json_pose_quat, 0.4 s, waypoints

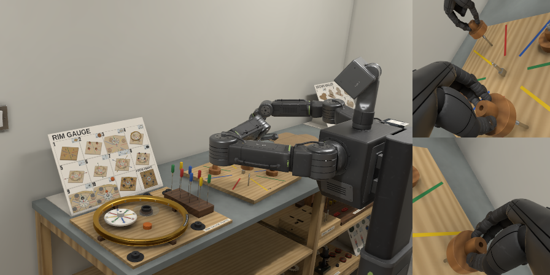R 688 -178 121, 0 0 -100, 87 49 1, 16, tips 12 25 104, 20 54 105, 5 54 105, -8 36 47, -18 35 43. L 507 -5 131, 1 0 -100, -87 50 -1, 16, tips 12 -24 104, 20 -53 105, 5 -53 105, -9 -36 47, -18 -35 42. Base. Camera -548 1395 787, 65 -70 -31, -72 -69 7
{"right": {"position": [0.688, -0.178, 0.121], "rotation": [0.001, 0.503, 0.864, 0.003], "gripper": 0.016, "thumb": [0.012, 0.025, 0.104], "index": [0.020, 0.054, 0.105], "middle": [0.005, 0.054, 0.105], "ring": [-0.008, 0.036, 0.047], "little": [-0.018, 0.035, 0.043]}, "left": {"position": [0.507, -0.005, 0.131], "rotation": [0.004, -0.500, 0.866, -0.001], "gripper": 0.016, "thumb": [0.012, -0.024, 0.104], "index": [0.020, -0.053, 0.105], "middle": [0.005, -0.053, 0.105], "ring": [-0.009, -0.036, 0.047], "little": [-0.018, -0.035, 0.042]}, "base": [0.000, 0.000, 0.000]}

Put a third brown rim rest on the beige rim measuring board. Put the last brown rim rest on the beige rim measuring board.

{"right": {"position": [0.688, -0.179, 0.120], "rotation": [0.001, 0.503, 0.864, 0.002], "gripper": 0.002, "thumb": [0.014, 0.039, 0.100], "index": [0.019, 0.046, 0.103], "middle": [0.005, 0.048, 0.103], "ring": [-0.008, 0.034, 0.048], "little": [-0.018, 0.034, 0.043]}, "left": {"position": [0.494, -0.008, 0.120], "rotation": [0.002, -0.495, 0.869, 0.000], "gripper": 0.002, "thumb": [0.013, -0.039, 0.099], "index": [0.019, -0.045, 0.103], "middle": [0.005, -0.045, 0.102], "little": [-0.018, -0.035, 0.043]}, "base": [0.000, 0.000, -0.001]}
